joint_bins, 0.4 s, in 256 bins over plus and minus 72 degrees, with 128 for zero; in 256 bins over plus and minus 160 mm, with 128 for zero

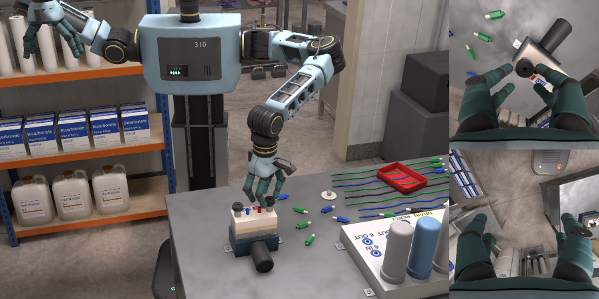R joints 167 58 -130 96 -51 116 123, 363 -330 490, 0 0 -100, 0 100 0, 112, tips 19 -66 131, 19 66 131, -19 66 131, -19 -66 131. L joints 103 41 -115 86 -79 74 2, 535 222 149, 0 1 -100, 77 -64 0, 34, tips 19 25 131, 19 -25 131, -19 -25 131, -19 25 131. Torso joints 771. Base. Camera 1599 171 908, -86 -4 -50, -3 100 -2

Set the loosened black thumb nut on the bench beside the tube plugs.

128 128 128 128 128 128 128 255 128 128 128 128 128 128 128 128 128 128 128 128 125 134 132 130 124 130 35 76 128 128 128 128 128 128 128 128 128 128 128 128 128 128 128 128
